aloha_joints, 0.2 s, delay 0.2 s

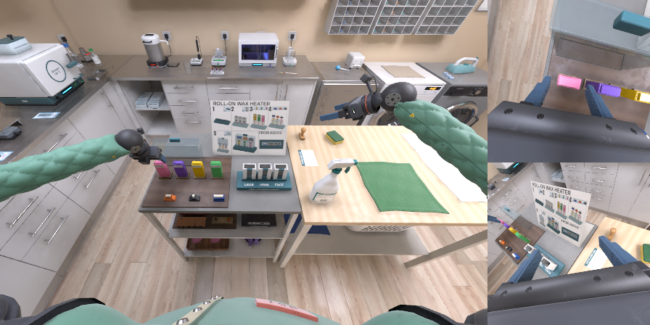R joints 36 63 -30 114 -96 54 -9, 784 -333 1262, 54 59 -60, 71 -71 -6, 110. L joints 48 69 -67 115 -128 65 50, 714 418 1043, 40 1 -92, 1 -100 0, 67. Torso joints 914. Base. Camera 142 1 1672, 67 1 -74, 2 -100 0
[0.844, 1.210, -1.167, 2.011, -2.235, 1.136, 0.878, 0.61, 0.623, 1.092, -0.532, 1.983, -1.684, 0.940, -0.160, 1.00, 0.914, 0.000, 0.000, 0.000]

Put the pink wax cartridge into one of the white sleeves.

[0.845, 1.205, -1.167, 2.009, -2.237, 1.139, 0.879, 0.61, 0.623, 1.091, -0.532, 1.983, -1.684, 0.940, -0.160, 1.00, 0.914, 0.000, 0.000, -0.001]
